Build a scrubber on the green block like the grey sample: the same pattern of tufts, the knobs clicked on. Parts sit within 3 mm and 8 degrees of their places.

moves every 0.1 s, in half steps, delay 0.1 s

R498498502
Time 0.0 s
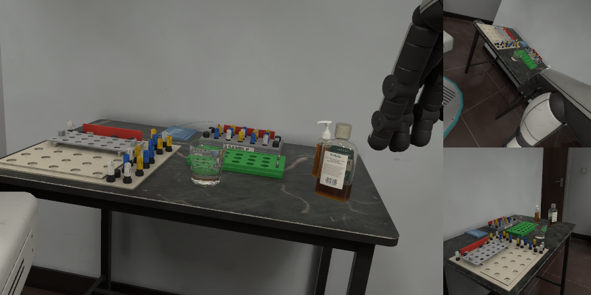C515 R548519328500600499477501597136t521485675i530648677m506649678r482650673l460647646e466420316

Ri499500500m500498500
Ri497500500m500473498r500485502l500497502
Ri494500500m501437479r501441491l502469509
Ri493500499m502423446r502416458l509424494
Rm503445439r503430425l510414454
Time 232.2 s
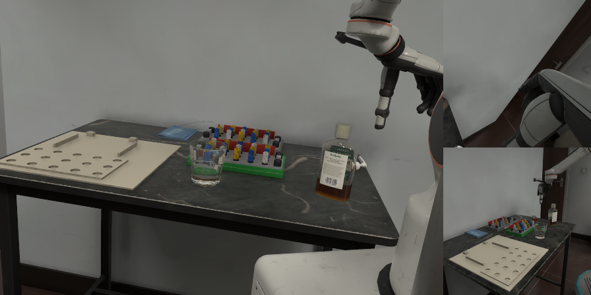C515 R618536500525594521587468537109t521485675i524649676m505581650r484586658l465603654e570436379

Rr501487457l503472439
Rm500497490r501499488l501497470
Rm500499493r501500497l500501491
R498498500500498502500t500508501i499496501m500500495r501501494l501501496
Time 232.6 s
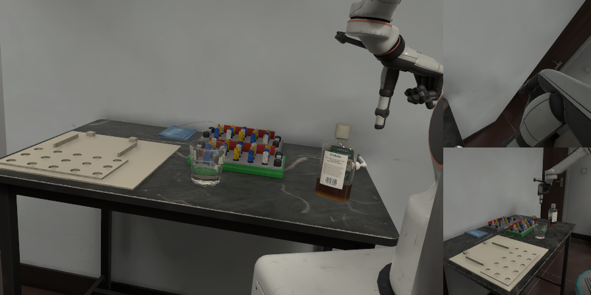C515 R618536500525594521587468537099t521485675i522648676m509562609r485556600l470554588e570436379

R490498503499490506500t500514502i499491502
R481496505501480508500t500515501i500488501
R477496507500472512500t500512500i500492499
R477496507498468516500t500510499i500494498
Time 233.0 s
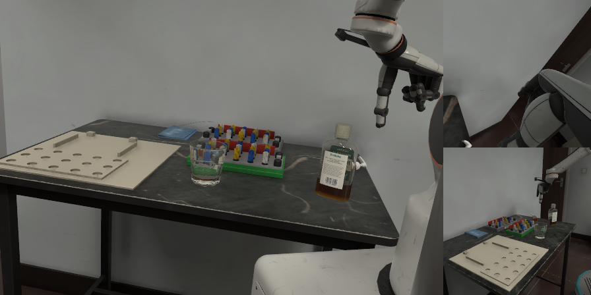C515 R615536501519596523584472546077t521500677i521635680m509562606r486557594l470555585e570435377

R479496507500468516500t500511500i500493499
R479496507500468518500t500513500i500488500
R481496507500468516500t500512500i500487500
R483494510500470514500t500510500i500487500
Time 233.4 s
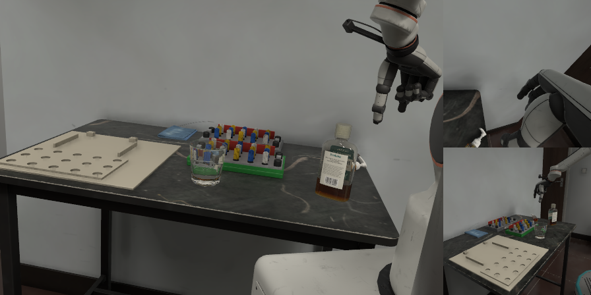C515 R609536503500597523572484568054t521516677i521621678m509562606r486557594l470555585e573433371

R483496508500474514500t500509500i500487500
R487496506500480512500t500509500i500488500
R489498505501482510500m500500498r500500498l500500499
R490498503501482510500t500499500i500499500m501500500r499500500l500501500
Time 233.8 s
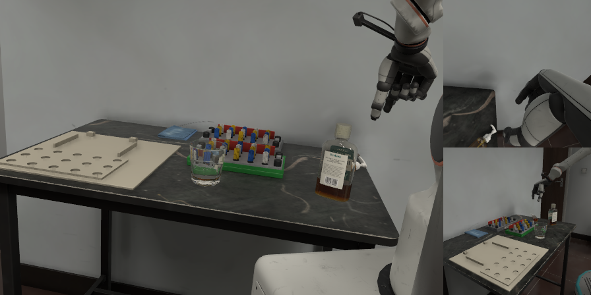C515 R605536505489597522562489578037t521526677i521607678m509562606r486557594l470555585e575433371

R489500505501482510500t500499500i500499500m500500501l500500501
R491500505501482508500t501513498i501486498m500500498r500500498l500500499
R489502505501482508500t500502500i500499500m499500500r501500500l501500500
R487504504501480510500
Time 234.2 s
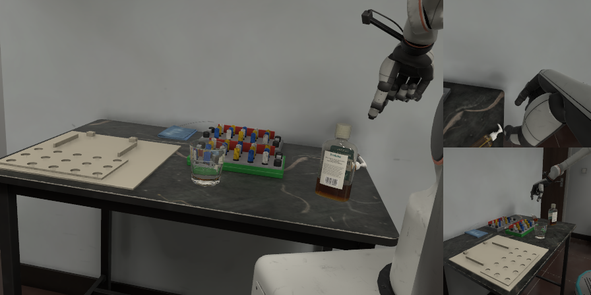C515 R602537506480596519550494586026t522533676i522599677m509562604r486557593l470556584e578434373

R487510506498478512500t499494501m500500502r500500501l500500501
R489512507498476514500t500498500
R491518507500472516500
R493522505502468518500
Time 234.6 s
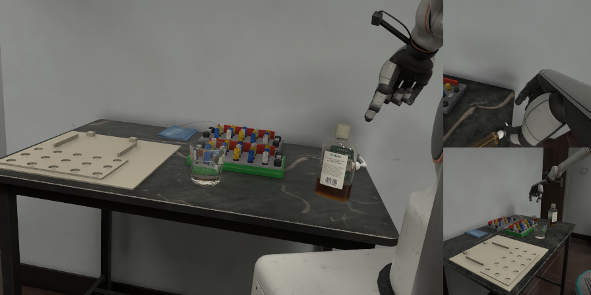C515 R600539507470595513537498593035t521528677i522606678m509562605r486557594l470555585e581436376

R497526506500466518500
R501526504500466518500
R504528503500468518500
R504528501500468518500
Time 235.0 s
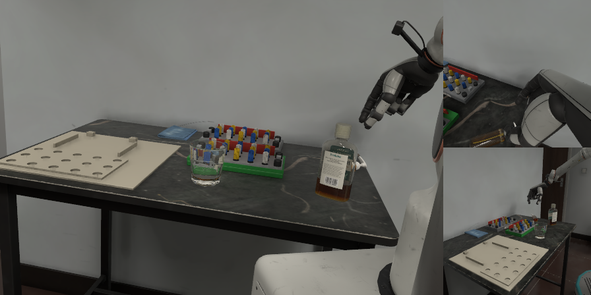C515 R599546508456590502509502600035t522528676i522606678m509562605r486557594l469555585e590445388

R502530502500468518500
R502530502500468518500
R502528502500468518500
R504528501498466516500
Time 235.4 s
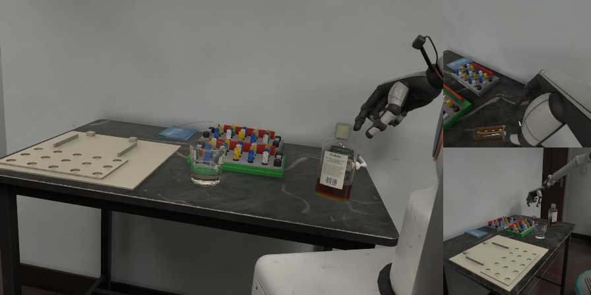C515 R599551508447584491487503599035t522528676i522606678m509562605r486557594l469555585e597455396

R502530502498466516500
R500530502498468518500
R500532502498470518500
R500530500498474514500
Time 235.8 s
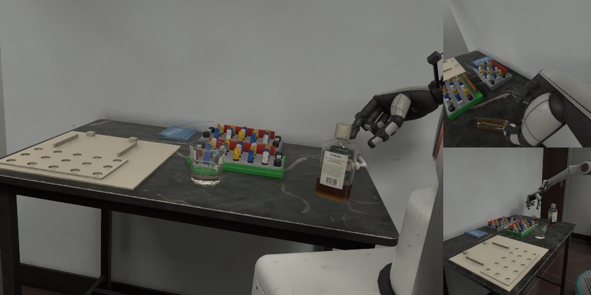C515 R599558508442577474461501592035t522528676i522606678m509562605r486557594l469555585e606481409

R500530498499484508500
R498524498
R498512498
R498502498
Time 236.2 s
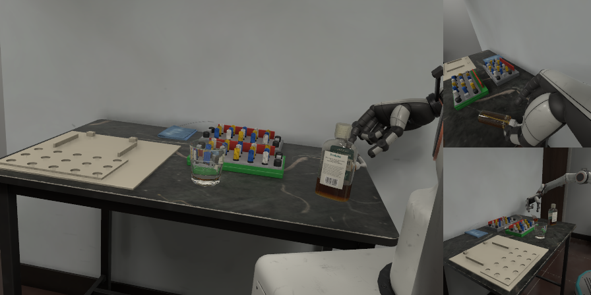C515 R599564508441574469454501589035t522528676i522606678m509562605r486557594l469555585e608491412

hold
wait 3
R498498500
hold
hold
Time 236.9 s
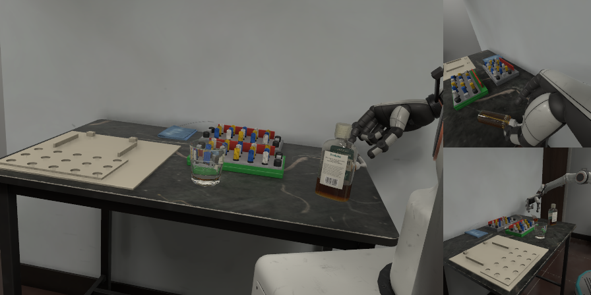C515 R599564508441574469454500589035t522528676i522606678m509562605r486557594l469555585e608491412

hold
R495512495499500506500t500505500i500496500
R491528493494500511500
R491540493492500515500t500505500i500496500
R493540493494500515500t500504500i500496500
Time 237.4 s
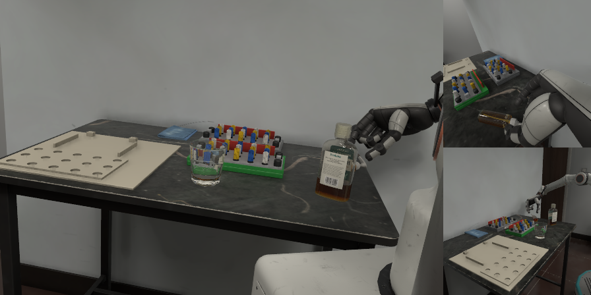C515 R598567508438572468454500589030t522531676i522603678m509562605r486557594l469555585e609495413

R495536495497500510500t500503500i500496500
R496528497t500503500i500496500
R498514498t499503500i499496500
Rt499503500i499496500
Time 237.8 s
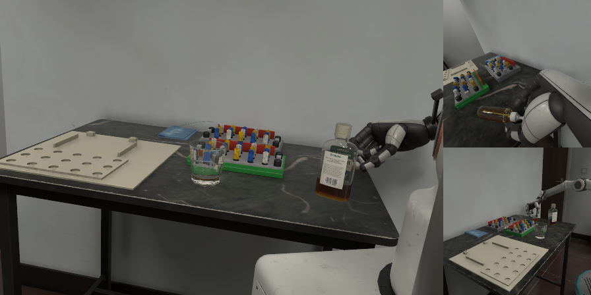C515 R597575507433566465454500589023t522535676i522599678m509562605r486557594l469555585e610506414

Rt500503500i500495500
Rt500504500i500495500
Rt500504500i500495500
Rt500504500i500495500
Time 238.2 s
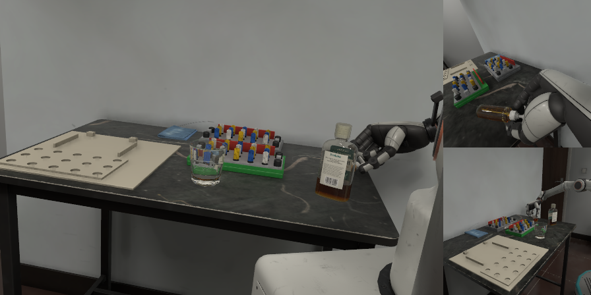C515 R597575507433566466454500589017t521540676i522593678m509562605r486557594l469555585e610506414

Rt500504500i500495500
Rt500504500i500494500
Rt500504500i500494500
Rt500504500i501494500
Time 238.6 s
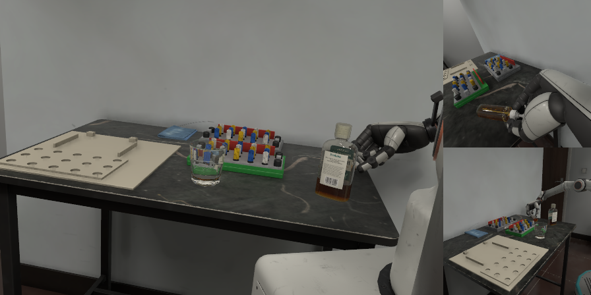C515 R597575507433566466454500589009t521544677i522587678m509562605r486557594l469555585e610506414

Rt500501500i500497499
Rt500505499i501494498m500500497r500500497l501500497
Rt501506498m500499495r500500496l501501496
Rt501509498i501493498r500500496
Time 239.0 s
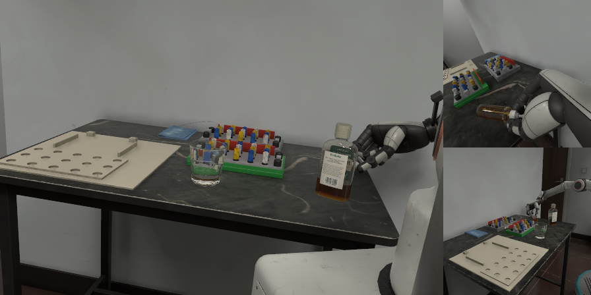C515 R597575507433566466454500589008t521544677i522585678m509562605r486557593l470555584e610506414

R496494497500500498500m500500495r500500496l501501496
R494486497503500494500t501507498m500500495r500500496
R493478495506500489500r500500496l500501497
R493472493508500485500m500500496r500501496l500501497
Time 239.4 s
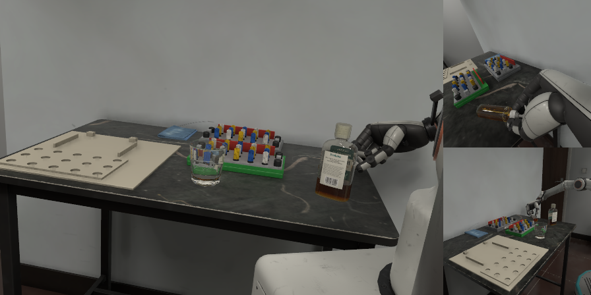C515 R596574507435568466454500589007t522545677i522585678m509562598r486557587l470557578e609499414

R491468493511500481500m500500496l500501497
R489466492511498479500m500501496r499501497l500501497
R485464492511496479500
R483464492511496477500m500501498r499502498
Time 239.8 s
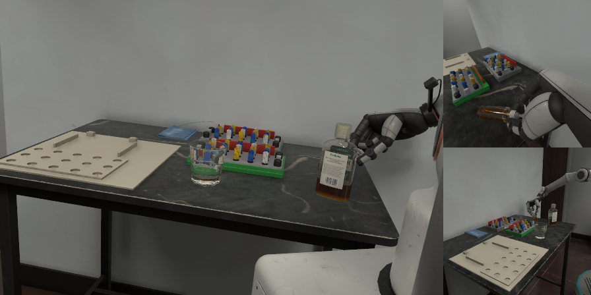C515 R595569506443577471454500589007t522545676i522585678m509562594r486558583l470558575e606485411

R481464489511496475500
R480462487513494476500
R478462487513492476500
R474464486513492476500
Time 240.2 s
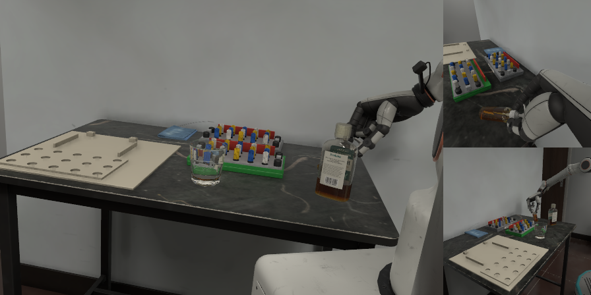C515 R592562504460589478450499587008t522545676i522585678m509563592r486559582l469559574e597465404

R472464486514492474500
R470466484516490474500
R470468482518488474500
R468472482515488476500
